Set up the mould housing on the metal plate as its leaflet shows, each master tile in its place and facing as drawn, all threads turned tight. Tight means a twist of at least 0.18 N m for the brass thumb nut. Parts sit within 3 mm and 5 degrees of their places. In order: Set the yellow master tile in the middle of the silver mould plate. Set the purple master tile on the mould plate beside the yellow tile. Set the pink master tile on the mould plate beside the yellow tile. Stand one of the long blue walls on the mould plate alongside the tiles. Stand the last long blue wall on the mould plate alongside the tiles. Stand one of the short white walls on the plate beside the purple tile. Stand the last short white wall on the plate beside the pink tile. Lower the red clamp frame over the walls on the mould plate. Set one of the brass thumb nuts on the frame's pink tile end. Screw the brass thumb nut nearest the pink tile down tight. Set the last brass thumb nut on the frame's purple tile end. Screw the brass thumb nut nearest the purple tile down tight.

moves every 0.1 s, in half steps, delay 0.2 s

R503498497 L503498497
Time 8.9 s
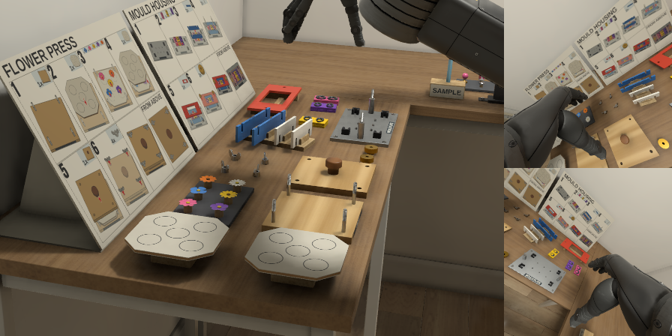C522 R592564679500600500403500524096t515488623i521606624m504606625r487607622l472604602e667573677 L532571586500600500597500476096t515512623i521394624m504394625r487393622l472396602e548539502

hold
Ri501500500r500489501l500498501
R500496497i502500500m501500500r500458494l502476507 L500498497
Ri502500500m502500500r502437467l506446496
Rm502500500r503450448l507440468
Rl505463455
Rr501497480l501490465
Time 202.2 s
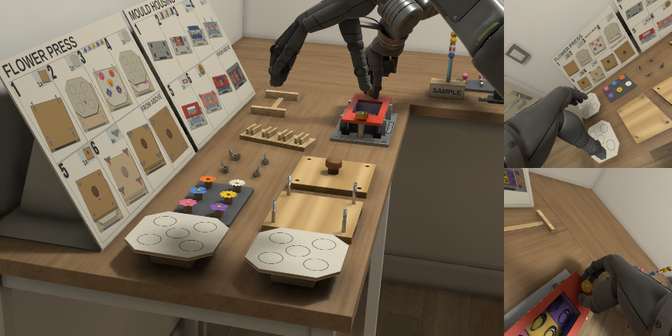C522 R570620678500600500470500595030t515524624i524570626m506569625r490541558l479540553e645557694 L525571516500600500597500474096t515512623i521394624m504394625r487393622l472396602e582559448

R503498500499390501500r500500502l500499504
R503498500499398501500r500500502
R501498501499408501500r500500502l500501503
R501498501499414501500r500500502
R501498501499416501500r500500502
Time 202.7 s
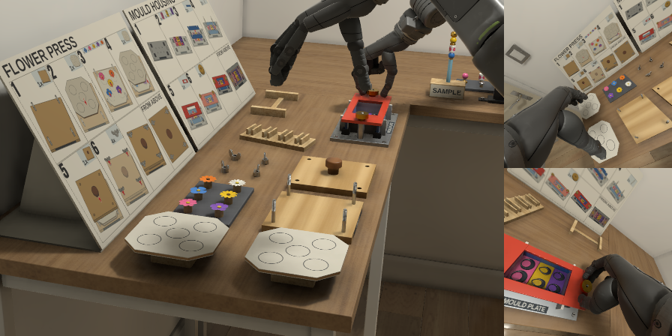C522 R570620678501600500404501529030t515524624i524570625m506569625r490540563l478539559e668567697 L525571516500600500597500474096t515512623i521394624m504394625r487393622l472396602e582559448

R501498501501418501500r500500502
R501498501501418501500
R501498501500418500500
R501498501500414500500t500501500
R501498499500406500500e439502498
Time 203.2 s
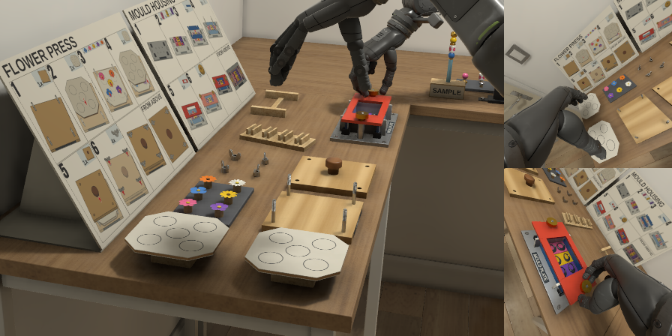C522 R570620678501600500410500456030t515524624i524570625m506569625r490540566l478539559e668569698 L524571516500600500597500474096t515512623i521394624m504394625r487393622l472396602e582559448

R501498499500398500500
R501498499500390500500
R501498499500380500500
R500498497500378500500e384494471
R500498497500384500500t500502500i500497500m500497500e391484464
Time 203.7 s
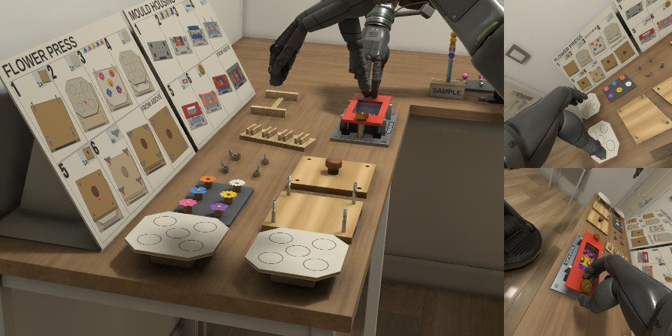C522 R570620679500600500483500401029t515525624i524569625m506569625r490540566l478539559e647569696 L524571516500600500597500474096t515512623i521394624m504394625r487393622l472396602e582559448

R501496499500426500500t500505500i500495500m500495500
hold
Rt500504500i500495500m500495500
Rt500499500i500495500m500495500
Ri500495500m501500500
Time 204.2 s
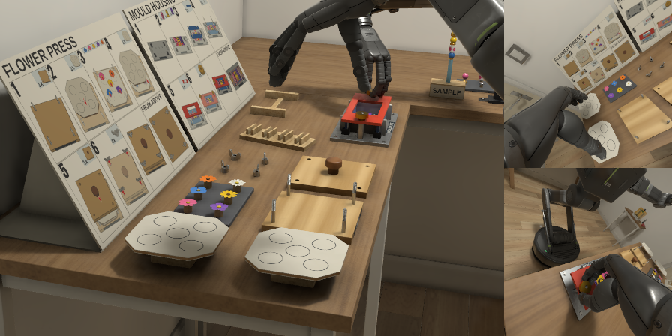C522 R570620678500600499537499407021t514528625i524564625m506564625r490540566l478539559e633567691 L524571516500600500597500474096t515512623i521394624m504394625r487393622l472396602e582559448

Rt501509498i499497499m500496498
R501500501503502500500t503525492i498490496m500489495r500500498l501500498
R501500501501508501500t505536485i497483493m499483492r500500497
R501498501500542500500t504528489i498486494m499486493l501500497
R503498500500578500500r500500497
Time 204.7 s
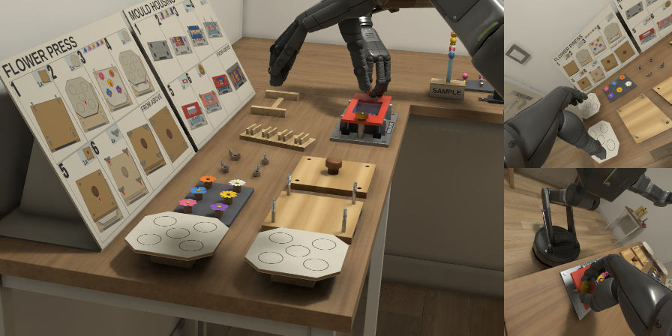C522 R570620678500600500535500406017t514531624i524562625m506563625r490540564l479539558e633567691 L524571516500600500597500474096t515512623i521394624m504394625r487393622l472396602e582559448

R503498500500596500500i497486495r500500497l501500498e587500526
R503498500499600501500t504531487i497484494m500484493l500500498
R503498500499602501500t505534484i497482493m500482492r500500497l500500498
R503498500500602500500t505537482i496480492m500480491l500500498
R504498499500598500500t506537482m499480490r500501497l500501498
